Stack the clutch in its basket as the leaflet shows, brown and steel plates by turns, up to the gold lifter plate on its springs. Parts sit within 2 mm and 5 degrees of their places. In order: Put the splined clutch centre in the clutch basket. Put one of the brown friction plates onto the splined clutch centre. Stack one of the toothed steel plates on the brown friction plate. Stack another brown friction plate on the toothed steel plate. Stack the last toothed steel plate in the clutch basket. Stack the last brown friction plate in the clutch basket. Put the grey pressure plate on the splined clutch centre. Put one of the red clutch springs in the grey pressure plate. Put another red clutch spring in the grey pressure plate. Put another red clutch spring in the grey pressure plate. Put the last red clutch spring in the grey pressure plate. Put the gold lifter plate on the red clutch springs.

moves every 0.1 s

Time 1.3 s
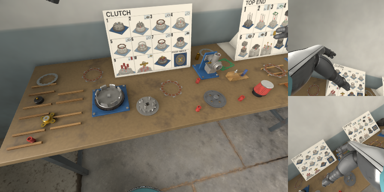C553 R586541326417543535545516588096t515488623i521606624m504606625e621579248 L454514328574537557551524418096t515512623i521394624m504394625e385559270

hold
Lm500502500
Li498500500m500519499
Li496500500m500544485
Li495500500m501556462
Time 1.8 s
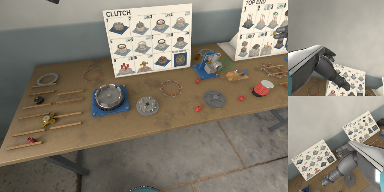C553 R586541326417543535545516588096t515488623i521606624m504606625e621579248 L454514328574537557551524418087t515512623i519395624m504426619e385559270

Li496500500m502543456
Lm502520467
Lm501505486
Lm501502493
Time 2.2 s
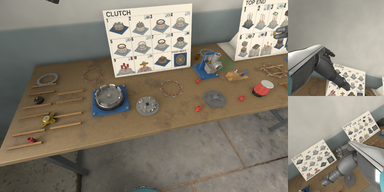C553 R586541326417543535545516588096t515488623i521606624m504606625e621579248 L454514328574537557551524418071t515512623i516395624m506456579e385559270

Lm500500495
Rm500498500
Ri498500500m500481499
Ri496500500m500456485
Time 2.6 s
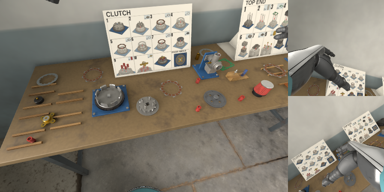C553 R586541326417543535545516588096t515488623i521606624m504602625e621579248 L454514328574537557551524418072t515512623i516395624m506456574e385559270

Ri495500500m501444462
Ri496500500m502457456
Rm502480467
hold
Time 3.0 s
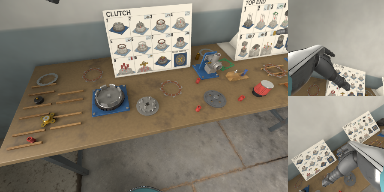C553 R586541326417543535545516588072t515488623i516605624m506544582e621579248 L454514328574537557551524418072t515512623i516395624m506456574e385559270

Rm501498493
Rm500500495
B496503506
B486511521
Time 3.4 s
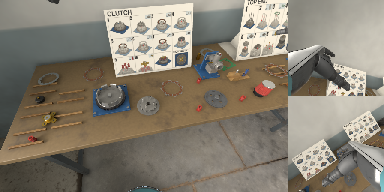C553 R586542326417543535545517588072t515488623i516605624m506544574e621579248 L454514328574537556551524417072t515512623i516395624m506456574e385559271

B475520537
B469525546
B472524543
B482516529
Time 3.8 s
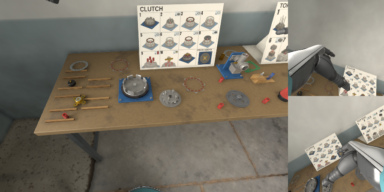C553 R586541326417543535545516588072t515488623i516605624m506544574e621579249 L453514328574537557551524418072t515512623i516395624m506456574e385559270

hold
hold
hold
hold
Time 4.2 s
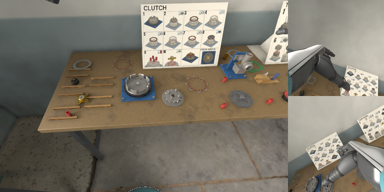C553 R586542326417543535545516588072t515488623i516605624m506544574e620579248 L454514328574537557551524418072t515512623i516395624m506456574e384559270

hold
hold
hold
hold
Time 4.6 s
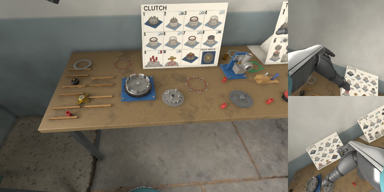C553 R586541326417543535545516588072t515488623i516605624m506544574e621579248 L454514328574537557551524418072t515512623i516395624m506456574e384559270

R498501501
R496504504499499499500
R492507507499497497500e498500507
R488510510499496496500e496502510
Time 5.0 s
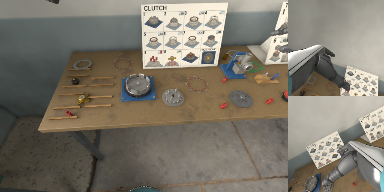C553 R584543328417545533544516588072t515488623i516605624m506544574e620579250 L454514328574537557551524418072t515512623i516395624m506456574e384559270

R484514513499495495500e495502512
R480517515498494494500e495501514
R476519516498493492500e494500517
R471521517498492490500e492500519
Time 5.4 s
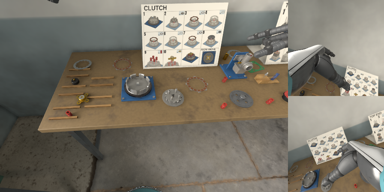C553 R574551334419555523536515592072t515488623i516605624m506544574e618579255 L454514328574537557551524418072t515512623i516395624m506456574e385559270

R468523517498491489500e491499520
R465525516499490487500e491498521
R463527515499489486500e491497522
R462527513500488485500
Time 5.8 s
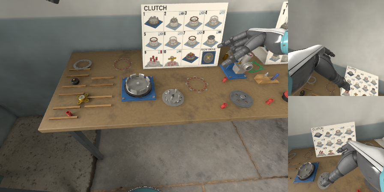C553 R560563340429570510524511597072t515488623i516605624m506544574e614578264 L454514328574537557551524418072t515512623i516395624m506456574e385559270

R462528511500487483500
R463528509501487482500e489493522
R465528507502487481500e491491520
R469528505502487481500e491491519
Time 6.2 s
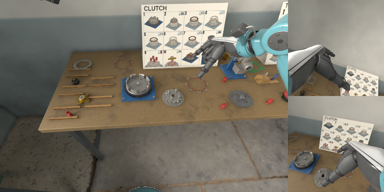C553 R547574343446584500509505599072t515488623i516605624m506544574e610576274 L454514328574537557551524418072t515512623i516395624m506456574e385559270

R472528503502487481500e491491519
R476526502503488481500e491491517
R480524501504488482500e492491515
R484522500504489483500e493490513
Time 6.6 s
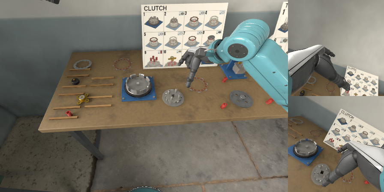C553 R537587344475597496489501599072t515488623i516605624m506544574e606572282 L454514328574537557551524418072t515512623i516395624m506456574e385559270

R488520500503490485500e494491512
R491516501503492486500e495492511
R494514501503493488500e495493509
R496510500502494491500e497494506
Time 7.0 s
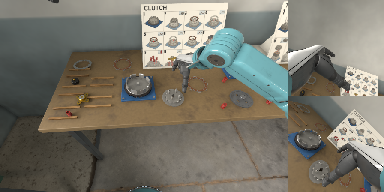C553 R534594344495600499478500598072t515488623i516605624m506544574e603568286 L454514328574537557551524418072t515512623i516395624m506456574e385559270

R498507500501496494500e498495504
R499504500501498496500
hold
R500501500
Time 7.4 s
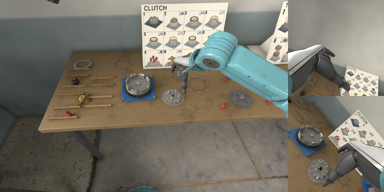C553 R534595344500600500475500597072t515488623i516605624m506544574e602567288 L454514328574537557551524418072t515512623i516395624m506456574e385559270

hold
hold
R500511500t500502501i500494502 Lt500498501i500506502
R500522500t500505501i500493501 Lt500493501i500512501
R500523500 Lt500488501i500516499
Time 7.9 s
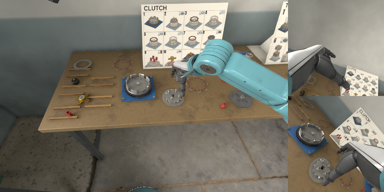C553 R534601344500600500475500597066t515490624i516599626m506544574e602569286 L454514328574537557551524418064t515509624i516404626m506456574e385559270

R500517500t500506501 Lt500487501i500512497
R500511500t500505502i500497501 Lt500489500i500510489
R500506500t500509502i500491502m500500498 Lt500494499i500511484
Rt500501500i499500500m500500501 Li501510486
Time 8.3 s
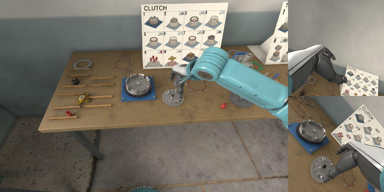C553 R534605344500600500475500597056t515498625i516593626m506544573e602571285 L454514328574537557551524418042t515496625i516421612m506456574e385559270

Rm500500501 Lt500496494i501510492
Rm500500501 Lt501490487i501508498
Lt500489483i500504499
Lt500490487i500503500
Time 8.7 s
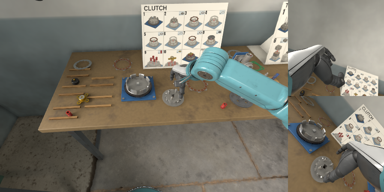C553 R534605344500600500475500597060t515496625i515598625m506544574e602571285 L454514328574537557551524418029t516486614i517429608m506456574e385559270

Lt500491493
Lt500498501i501503500
Lt500494498i501509497m500500498
Lt501498499i500499500m501500500
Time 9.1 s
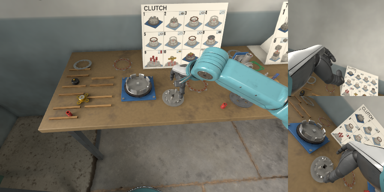C553 R534605344500600500475500597061t515495624i515598625m506544574e602571285 L454514328574537557551524418018t516479607i518434606m506456573e385559270

R500506499 Lt501497498i500498500m500500501
R500517498 Lt501499500m500500501
R500525497500499500500 Lt500499500
R500528498
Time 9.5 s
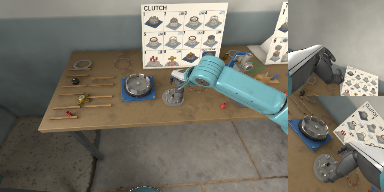C553 R534612344500600500474500597061t515495624i515598625m506544574e603574283 L454514328574537557551524418018t517476607i517431607m506456574e385559270

R500524499
R500518500
R500511500
R500505500
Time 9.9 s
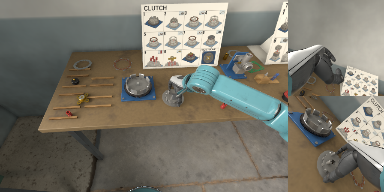C553 R534619344500600500474500597061t515495624i515598625m506544574e602577281 L454514328574537557551524418018t517476606i517431607m506456574e385559270

hold
hold
Rt500505500i500494500
Rt500511500i500489500
Rt500512500i500488500
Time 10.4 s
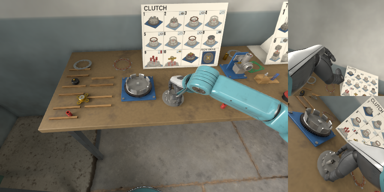C553 R534619344500600500474500597053t515500625i515592625m506544574e602577281 L454514328574537557551524418018t517476606i517431607m506456574e385559270

Rt500511500i501488500
Rt500501500i501497500
Rt500508500i501491500m500500498
Rt500515500i501485500m500500497
Rt500519499i501482499m500500497
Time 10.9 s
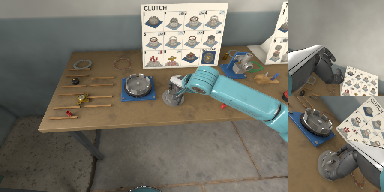C553 R534619344500600500474500597043t516506625i515584625m506544573e602577281 L454514328574537557551524418018t517476606i517431607m506456574e385559270

Rt500521498i501479498m500500497
R500501500m500500497
Rt501520498i502479497m500500497
Rt501521498i502479497m500500497
hold
R500497500m500500497
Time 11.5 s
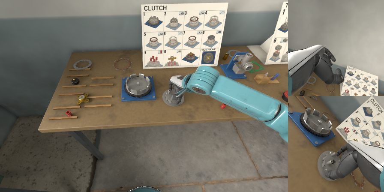C553 R534619344500600500474500597041t515508624i515583625m506544568e602577281 L454514328574537557551524418018t517476606i517431607m506456574e385559270

R500488500e501493505
R497477502m500500497e499489509
R493469503500501500500
R484465506500503500500
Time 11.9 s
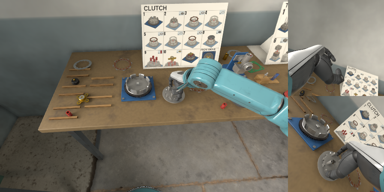C553 R532611344500600500475500597041t515508625i516583625m506544564e602574284 L454514328574537557551524418018t517476606i517431607m506456574e384559270

R472466511500504500500m500501498
R462469515500505500500
R457474516499506500500
R455483517499506500500
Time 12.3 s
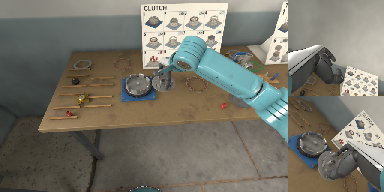C553 R518599350500600499482501598041t515508625i516583625m506545563e586571295 L454514328574537557551524418018t517476606i517431607m506456574e385559270

R454497517500506500500
R455508516501506500500e453496513
R460514515501506500500
R469515512500505500500
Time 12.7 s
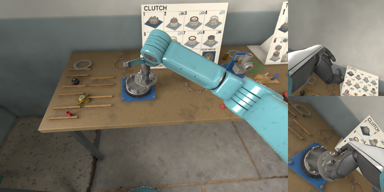C553 R500600356500600499491501600041t515508625i516583625m506545562e566569301 L454514328574537557551524418018t517476606i517431607m506456574e385559270

R479511508
R488507505501501501500
R494503502501501501500
R498502501
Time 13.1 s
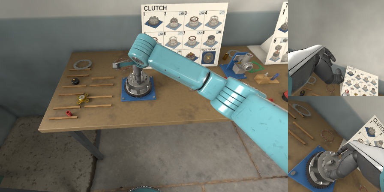C553 R493604359500600498494501600041t515508625i516583625m506545562e559569301 L454514328574537557551524418018t517476606i517431607m506456574e385559270

hold
hold
hold
R500499500
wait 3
R499500499
R499502498t502521498i501479497
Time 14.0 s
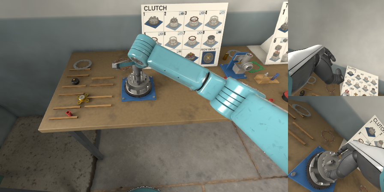C553 R493604359499600499494501600041t515508625i516583625m506545562e559569301 L454514328574537557551524418018t517476606i517431607m506456574e384559270

R499504497500499501500
R499504497
R499504498
R499505499
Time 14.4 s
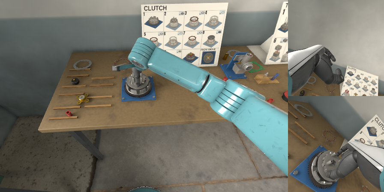C553 R492606358498600499493501600041t516508625i515583625m506545562e559570300 L454514328574537557551524418018t517476606i517431607m506456574e384559270

R500505499
R500505500
R500505500
R500505500
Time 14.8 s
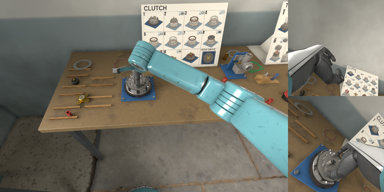C553 R492608358499600499493501600041t516508625i515583625m506545562e559571299 L454514328574537557551524418018t517476606i517431607m506456574e384559270

R500505500
R500505500
R500505500
R500505500
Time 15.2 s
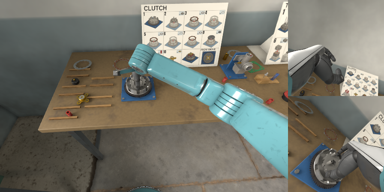C553 R492611358499600499493501600041t516508625i515583625m506545562e559572299 L454514328574537557551524418018t517476606i517431607m506456574e385559270

R500506500
R500506499
R500504499
hold
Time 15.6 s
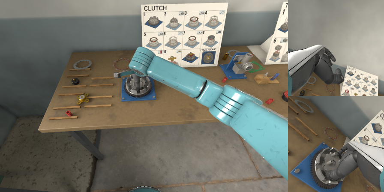C553 R492613358498600499493500600041t516508625i514583625m506545562e559573299 L454514328574537557551524418018t517476606i517431607m506456574e384559270

R500502500500500500500
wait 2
Rt500512499i501488499
Rt500501500i500499500
R501500500t500499500i500501500
Rt500499500i500502500
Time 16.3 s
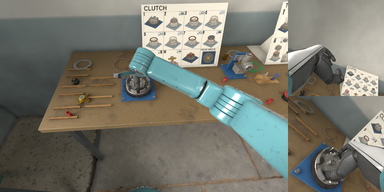C553 R492613358498600500493500600044t516506624i514584625m506545562e559574298 L454514328574537557551524418018t517476606i517431607m506456574e385559270

R501499500t500498500i500502500
R500497500t500498500i500503500
R500491500t500497500i500503500
R500484500
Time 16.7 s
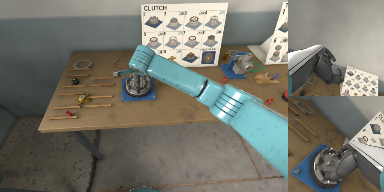C553 R492611358498600500493500600047t516504624i514587625m506545562e559573299 L454514328574537557551524418018t517476606i517431607m506456574e384559270

R502479501t500499500i500503500m500500502
R506477502t499501500m500499506e506488506
R517476504i501501500m500498507e515488506
R527478506m500499508e522490504
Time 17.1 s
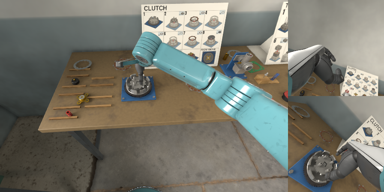C553 R497600359498600500493500600048t515503624i515590625m506543568e562569301 L454514328574537557551524418018t517476606i517431607m506456574e385559270

R527482507m500500506
R521487505
R511493502m500500502
R504497501m500500501
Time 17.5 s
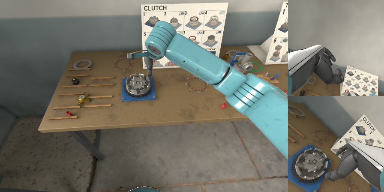C553 R505596360498600499493500600048t515504624i515589625m506543573e569567301 L454514328574537557551524418018t517476606i517431607m506456574e384559270

Rm500500501
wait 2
Rt500499500i500503500
Rt500494500i500508500
Rt500488500i500513500
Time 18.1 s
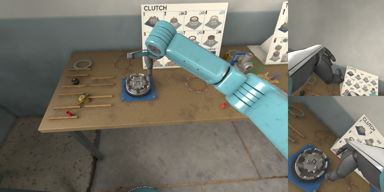C553 R505596361498600499493500600054t515500625i515595625m506543574e569566301 L454514328574537557551524418018t517476606i517431607m506456574e385559270

Rt500486499i500513499
Rt500490498
hold
hold
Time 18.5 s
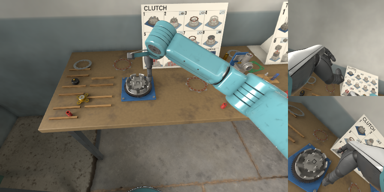C553 R505596361498600499493500600070t515489623i515604624m506543574e569566301 L454514328574537557551524418018t517476606i517431607m506456574e385559270

hold
Ri500502499
hold
R504500501501498500500t500510502i500495501
R514498503505495500500t500515502i500490501
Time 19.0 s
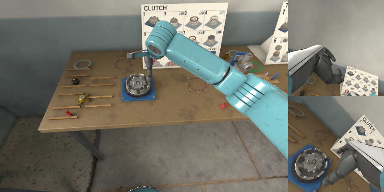C553 R505596361498600500492500600068t515489623i515600625m506543574e570566301 L454514328574537557551524418018t517476606i517431607m506456574e385559270

R525495505508491500500t500516498i500490500
R534493506510488500500t500512494
R539494507511486500500t500511487i500493491
R542496508511484500500t501510485i500490484
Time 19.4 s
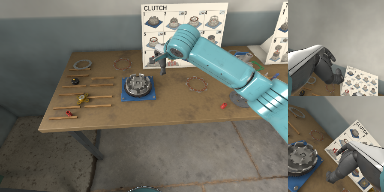C553 R516593363498599511479488597045t515507621i515590625m506543574e586568297 L454514328574537556551524418018t517476606i517431607m506456574e384559270

R544502509508483500500t501510488i501489483e547494478
R547509510503482499500t501512493i501490489
R548516512499483498500t501508498i501494498
R545523512495484497500t500502499i500498499m500500499
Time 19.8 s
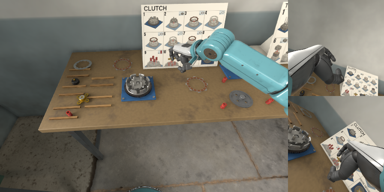C553 R537597368495598519453481586023t517521607i516575608m506543574e603565288 L453514328574537557551524418018t517476606i517431607m506456574e384559270

R542526512492484496500t500498499i500498499m500500501
R539527511490485496500t500501500i501496499m500500501
R533526509490487496500t500502500m500500501
R523520507492490497500
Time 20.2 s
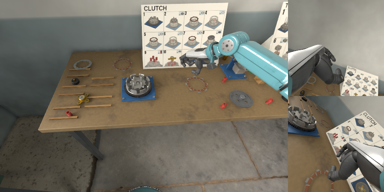C553 R554608372498600505435495576021t517522607i517571608m506543575e603563289 L453514328574537557551524418018t517476606i517431607m506456574e384559270

R514512505496493498500t500499500i500498500m500500499
R508506502498497498500t500503499i500494498m500500498
R504503500499499499500t500501500i500499500m500500499
Ri500501500
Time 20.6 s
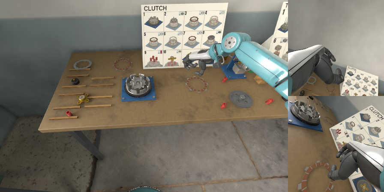C553 R558611374499600500430499572017t516524606i517567607m506543573e601562291 L454514328574537557551524418018t517476606i517431607m506456574e384559270

Rm500500501
hold
hold
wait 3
R501510501500500499500
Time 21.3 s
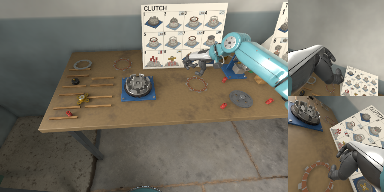C553 R558611374499600500430499572018t516524607i517570607m506543574e601563291 L454514328574537557551524418018t517476606i517431607m506456574e384559270

R501519502
R500524502
R500522501
R500518500
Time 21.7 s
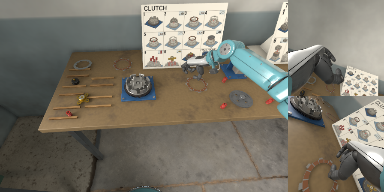C553 R558620374500600500430500572018t516524607i517570607m506543574e598566291 L454514328574537557551524418018t517476606i517431607m506456574e385559270

R500515500
R499511500
R500509500
R501505500
